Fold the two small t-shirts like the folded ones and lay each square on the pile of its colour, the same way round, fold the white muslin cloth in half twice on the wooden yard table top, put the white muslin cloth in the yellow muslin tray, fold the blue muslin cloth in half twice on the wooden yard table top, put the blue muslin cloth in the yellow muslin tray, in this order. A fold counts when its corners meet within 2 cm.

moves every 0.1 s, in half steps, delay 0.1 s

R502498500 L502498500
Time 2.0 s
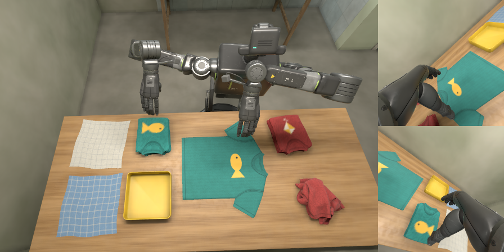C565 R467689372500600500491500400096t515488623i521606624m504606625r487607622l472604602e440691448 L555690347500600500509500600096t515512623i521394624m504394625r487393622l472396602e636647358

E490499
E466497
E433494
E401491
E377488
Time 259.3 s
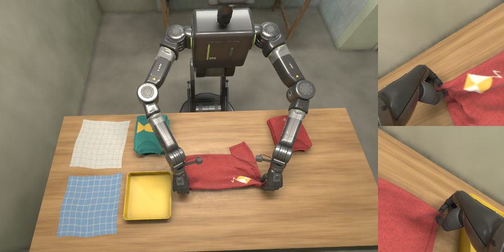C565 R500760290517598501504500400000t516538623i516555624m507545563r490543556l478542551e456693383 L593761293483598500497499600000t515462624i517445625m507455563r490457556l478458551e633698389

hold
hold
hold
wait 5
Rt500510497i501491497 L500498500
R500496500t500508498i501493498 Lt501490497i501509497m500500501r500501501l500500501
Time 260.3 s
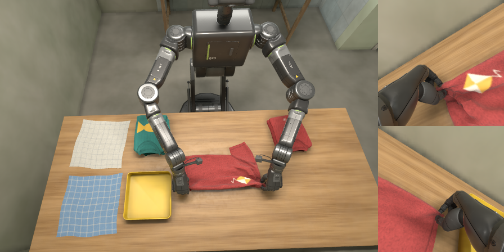C565 R500761290517598501504500400000t516538623i516555624m507545563r490543556l478542551e456693382 L593761293483599500497500600000t515462624i517445625m507455563r490457556l478458551e632699389

Rt500507498 L500498500t500496499i500502499m499500504r500502504l500501503
R502498500t500505498i501496498m500500502r500499501l500499501 Lt500505500i499494500m499500507r500501506l501502507
R502498500t499500500i500500499m500497504r500498505l501498505 L498496500t500503501i499496501m499501509r500502508
Rt499491501i499509501m500499507r500499506l501497506 L498496500t500509501i499491501
R500496500t499489501i498510501m499500509r500498508l501499506 L500496500t500508500i499492500m500501504l500500502
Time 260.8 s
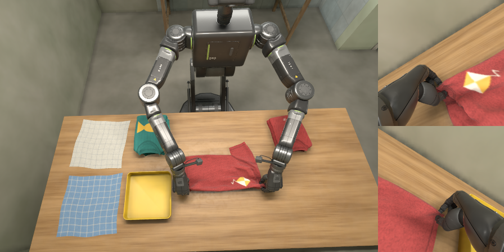C565 R500761289517598501503500400000t515538623i516556624m507543566r490542559l479540554e457693382 L593761292483599500497500600003t515466624i516440626m506456571r490459563l479461558e631699389

Rt500490501i499510501 Lt500506500i499495500r500500502
Rt500496500i499504500m500500504l500500503 Lt500502500i500498500l500500501
Ri500501500m500500502r500500502
Rt500499500i500501500r500500501 Li500499500
Rt500496500i500504500 Lt500504500i499496500
L500496502
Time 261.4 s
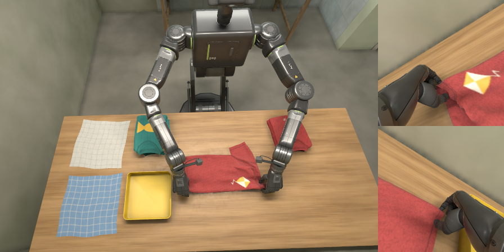C565 R500761289517598501504500400013t515527624i515567625m506543574r490540566l479539559e457694382 L593761292483599500497500600012t515472625i515434626m506457574r490460566l479461559e631699388

Li500497500
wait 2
Rt500498500i500502500
R498496502t500497500i500503500 Lt501503500i500497500
Rt500498500i500501500 L502496502t501501500i500499500
R498494502t500496500i500503500 L502494502t500505500i499495500
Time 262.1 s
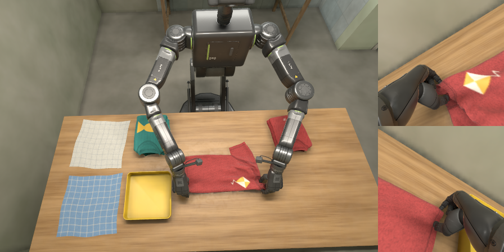C565 R500760289517598501504500400021t515522624i515572625m506543574r490540566l479539559e457694382 L593760292483599500497500600019t515477625i515429626m506457574r490460566l479461559e631699388

R498492502t501498500i500502500 L504492502t500501500i500499500
R498482504t501496500i500504500 L504482504t500504500i500496500
R496472506t500498500i500502500 L508472506t500501500i500500499
R496464508t500498500i500502500 L508464508t500503500i500497500
R494462508t500498500 L510462508t500501500i500499500
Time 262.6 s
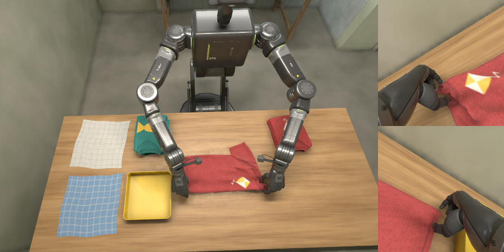C565 R499756289517599501504500400026t515518624i515576625m506543574r490540566l479539559e456692382 L594757292483599500497500600024t515481625i515426625m506457574r490460566l479461559e633697389

R496464508 L508464506t500502500i500497500
R496468506e492480502 L508468506
R496472506 L506474506
R496476504 L506478506t500501500
R500484504 L502484504
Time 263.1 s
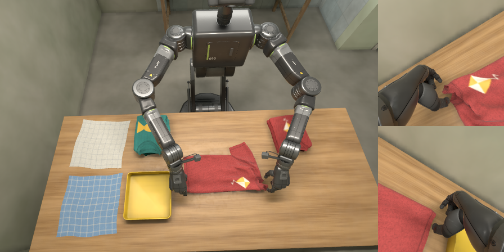C565 R497749290517599501503500400028t515517624i515576625m506543574r490540566l479539559e452687383 L596749293483599500497500600028t515483625i515423625m506457574r490460566l479461559e637694390

hold
hold
hold
R499494514500498502500 L499492514500504500500i500501500e510490504
R499488526500494502500t500502500i500499500 L497484528500508498500t500499500i500499500
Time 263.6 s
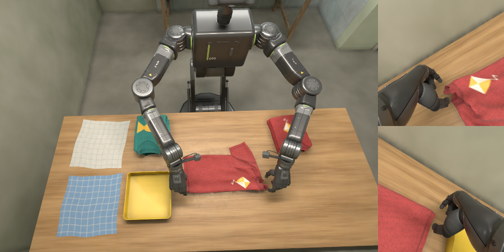C565 R498747290517599501504500400028t515517624i515576625m506543574r490540566l479539559e452686383 L596748294483599500497500600028t515483625i515423625m506457574r490460566l479461559e637693390

R499482536498490504500t500501500 L494474540498514496500i500501500
R498480544500488504500 L490472550500518496500i500502500
R498478552500484506500t500505500i500496500m500500499r500500499l500500499 L487472562500522494500t500495499i500504500r500500499
R500478560500480506500t500502500i500499500m500500499r499500500l501500500 L481472571500528494500t500498500i500501500r499500500
R499482566500476508500t500504500i500496500r500500499e459482528 L477476583498532492500t500497500i500502500
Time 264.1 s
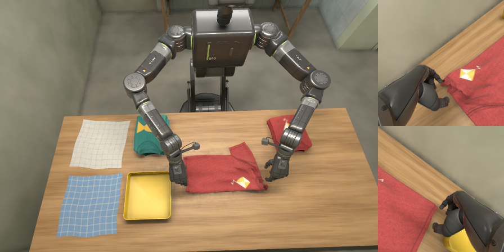C565 R497743301513599502515500401024t515520624i515574625m506543574r490540566l479539559e443683388 L594742306487599501513500599024t515480624i515425625m506457574r490460566l479461559e646690395

R497486568498472508500t499500500i500499500m500500501r500500501l500500501e457484532 L472482591498536492500t500494499i500506499m500500498r500500498l500500499
R499494568498468508500m500500501e461492530 L470492595498538492500t500499500i500501500m500499500r501500500l500501500
R499502564500466508500i500499500e469498525 L468504591498536492500t500495499i500505499m500500499r500500499l501500499
R500504554498468508500i499500500 L465512583498534492500t500503501i500499501m500500502r500500501l501500501
R498508546498470506500r500500499 L465516575498530494500t500502501m500500501
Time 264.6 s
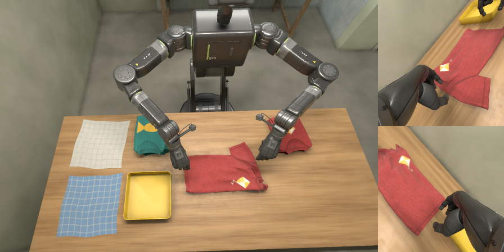C565 R497741318504600502541500409022t515521624i515572625m506543574r490540567l478539560e432680396 L587740329495600501543501590018t515476624i515429625m506457573r490460565l479461559e657688404

R498512538498474506500t501501500 L469516563498526496500l500500501e510502512
R501510530498478504500t501500500i500499500 L474516551498520496500e508498508
R501508522498484502500t501505499i501495499m500500499l501500499 L480514539498516498500
R499508516500488502500t500501500i500499500m500501500 L485514529500512498500
R500502510m500501500
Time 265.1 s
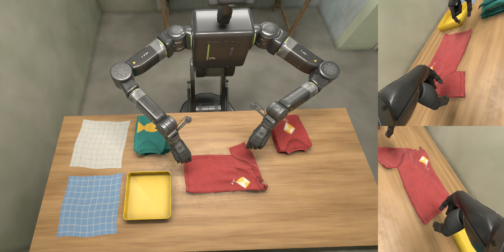C565 R496744326500600500558500419019t516523624i515570625m506543574r490540566l479539559e428681400 L580744343500600499560501580021t515478625i515427626m506457574r490460566l479461560e660689407

Rm500500501 L498502508
R500498502500500500500
Rl500500501 L500498502
hold
R502500500500506498500 L500500500500494502500
R502504498502512498500t500501500i500499500 L500504500500488502500i499501500
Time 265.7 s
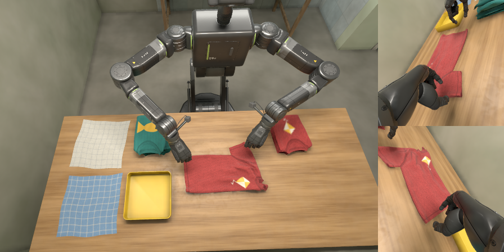C565 R496745327500600500560500420021t515522624i515572625m506543575r490540566l479539560e428681401 L579745344500600500561500579021t515478625i515427626m506457574r490460566l479461560e660689407

R502508498502518496500 L498508500502482504500
R502508498502520496500t499500500 L496508500502480504500t500499500i500501500
R502510498500524496500t500504499i501495499m500500499l500500499 L496510500502476504500
R502512496500528494500t499500500i500499500m500500499 L496512500502472506500i500501500
R502514494502530492500t500504499i500496499 L496514498502470508500
